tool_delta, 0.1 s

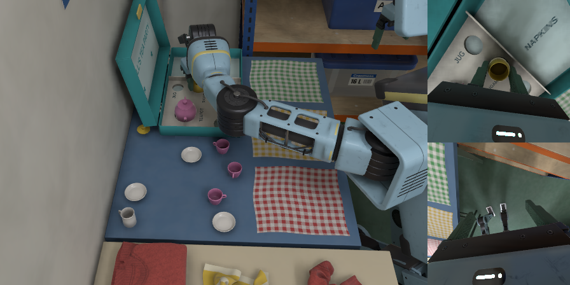R 547 782 1117, 0 100 0, 90 0 43, 110. L -50 916 1065, -8 98 17, 89 0 46, 44. Base. Camera 948, 0 75 66, 100 0 0

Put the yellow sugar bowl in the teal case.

R500500500 L499500505500500500497 B500500500
